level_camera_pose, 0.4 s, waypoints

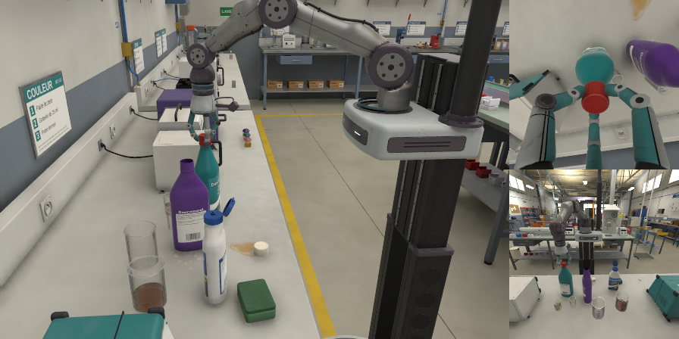R -139 346 1049, 0 100 0, -69 0 -73, 28, tips 0 -19 122, 19 11 122, -18 10 122. Camera 1504, 0 39 92, 100 -1 0
R465587512500600500431500427028t500500500i500500500m500500500

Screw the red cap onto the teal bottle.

R466588512500600500400500508014t501526485i466479472m533481474
